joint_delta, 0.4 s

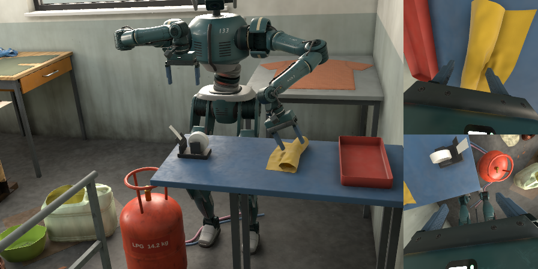R joints 100 20 -83 98 -79 99 -100, 416 -32 267, 0 0 -100, 0 -100 0, 110. L joints 87 56 -108 92 64 -84 35, 485 418 58, 5 45 -89, -11 -88 -46, 73. Torso joints 432. Base. Camera 1977 624 769, -86 -33 -40, -33 94 -7

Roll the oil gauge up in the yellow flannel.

R498501498502497498500500 L433565627243930573078500 T503 B500500500
